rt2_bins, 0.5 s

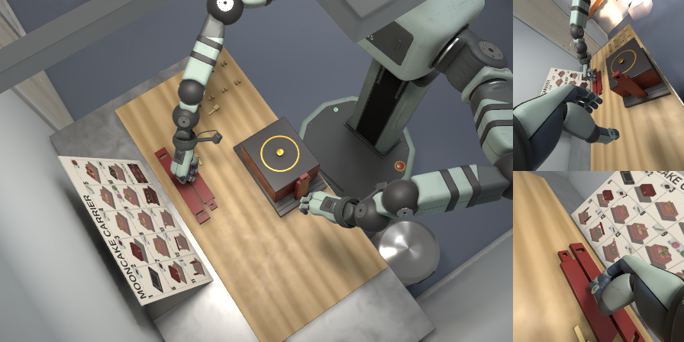R 663 -153 50, -7 24 -97, 96 27 -1, 0, tips 18 37 68, 14 40 105, 5 36 63, -8 33 56. L 519 187 240, 1 1 -100, -30 96 1, 52, tips 12 -7 105, 18 -71 106, 3 -72 105, -11 -72 102. Base. Camera 806 310 1351, -21 -26 -94, -72 69 -3

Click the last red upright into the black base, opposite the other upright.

0 127 128 117 129 127 126 255 128 128 128 128 128 128 128 128 128 128 128 128 128 128 128 128 128 128 90 128 128 128 128 128 128 128 128 128 128 128 128 128 128 128
